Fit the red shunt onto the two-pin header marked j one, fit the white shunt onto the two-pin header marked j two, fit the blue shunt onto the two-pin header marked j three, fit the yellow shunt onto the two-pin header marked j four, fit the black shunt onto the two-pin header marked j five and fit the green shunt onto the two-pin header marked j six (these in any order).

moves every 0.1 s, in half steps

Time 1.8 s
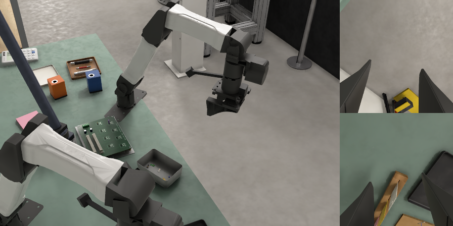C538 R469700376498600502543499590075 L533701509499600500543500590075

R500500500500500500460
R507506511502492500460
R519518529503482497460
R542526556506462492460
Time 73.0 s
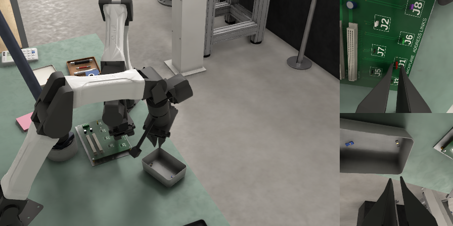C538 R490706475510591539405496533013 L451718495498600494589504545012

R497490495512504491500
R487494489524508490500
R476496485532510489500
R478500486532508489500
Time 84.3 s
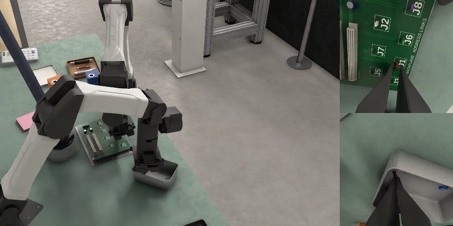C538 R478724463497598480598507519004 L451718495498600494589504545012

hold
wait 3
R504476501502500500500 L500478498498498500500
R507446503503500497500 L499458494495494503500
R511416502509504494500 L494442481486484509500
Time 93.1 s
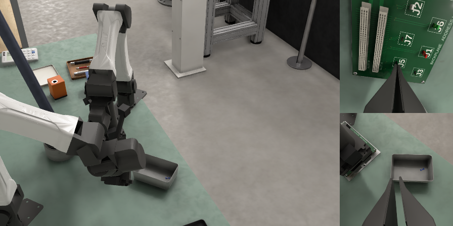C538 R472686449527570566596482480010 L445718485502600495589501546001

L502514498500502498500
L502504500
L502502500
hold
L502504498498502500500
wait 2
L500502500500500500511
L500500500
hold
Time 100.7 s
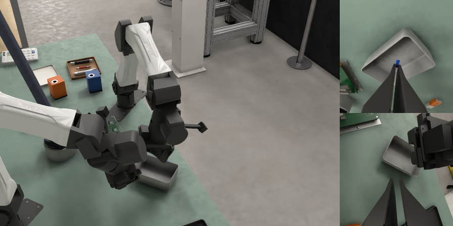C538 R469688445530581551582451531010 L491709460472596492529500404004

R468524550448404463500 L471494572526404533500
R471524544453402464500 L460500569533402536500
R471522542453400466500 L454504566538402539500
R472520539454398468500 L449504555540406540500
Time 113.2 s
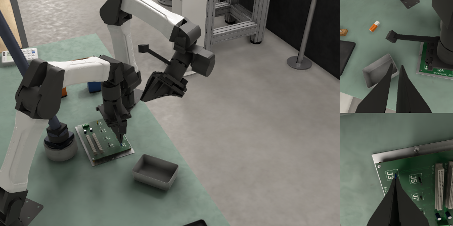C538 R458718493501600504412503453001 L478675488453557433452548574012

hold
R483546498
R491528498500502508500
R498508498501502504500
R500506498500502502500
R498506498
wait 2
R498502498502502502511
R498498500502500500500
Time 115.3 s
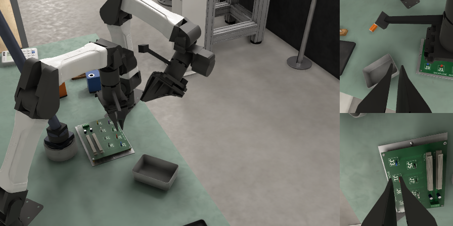C538 R459705492502600504412504453012 L478675488454557432452548574012

hold
R502504498
hold
hold
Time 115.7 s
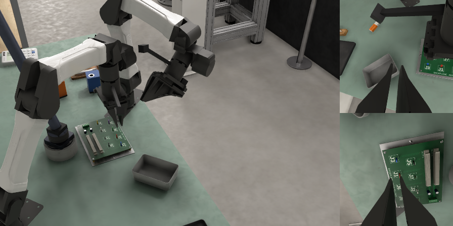C538 R459701492502600504412504453012 L478675488454557432452548574012

hold
hold
hold
hold
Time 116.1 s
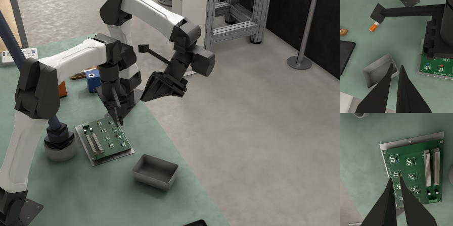C538 R459701492502600504412504453012 L478675488454557432452548574012

hold
hold
hold
hold
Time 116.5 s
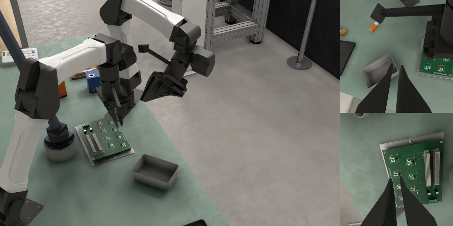C538 R459701492502600504412504453012 L478675488454557432452548574012

done
